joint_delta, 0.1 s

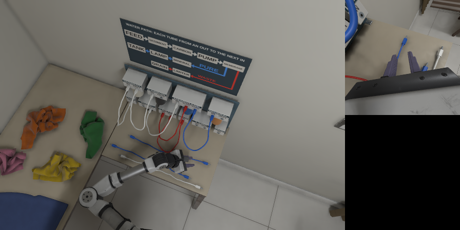R joints -73 82 87 128 87 53 10, 686 -80 79, 32 -63 -71, -89 -46 0, 29. Torso joints 547. Base. Camera 302 -85 1535, 39 10 -91, 24 -97 -1

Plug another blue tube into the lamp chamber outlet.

R528483525471508491533500 B500500500
